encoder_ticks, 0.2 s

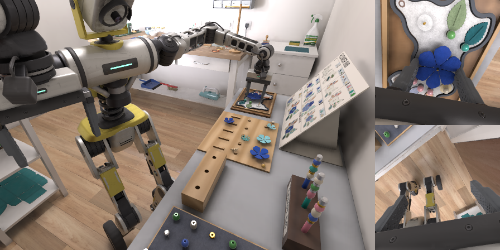R joints -21 131 41 115 -51 86 -135, 352 -247 238, 0 0 -100, 0 -100 0, 110. L joints 55 102 -67 90 -84 81 -79, 282 593 38, -5 1 -100, -93 -37 4, 62. Torso joints 377. Base. Camera 705 -268 457, -61 57 -56, 68 73 0
1809,3534,2515,3353,1472,3022,513,110,2672,3210,1283,3076,1091,2967,1147,62,377,0,0,2048

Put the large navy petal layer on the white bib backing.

1809,3534,2515,3353,1472,3022,513,110,2668,3207,1277,3074,1091,2956,1147,59,377,0,0,2048
